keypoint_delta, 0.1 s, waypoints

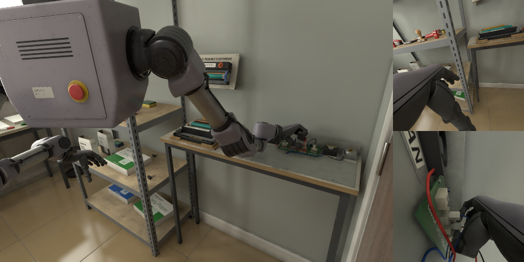R 471 468 910, 74 53 -42, 63 -30 72, 9, tips 16 29 108, 22 63 110, 5 43 74, -11 40 66, -27 38 60. L -464 490 818, 38 92 2, -11 7 -99, 96, tips 15 12 123, 26 -105 124, 5 -106 125, -16 -106 122, -40 -102 103. Base. Camera 503, -2 38 93, 100 7 0

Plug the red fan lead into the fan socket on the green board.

R500495500497501497502498503t500499500i500499500m500500500r500500501l500500500 L501500501498500498499501498 B500500500
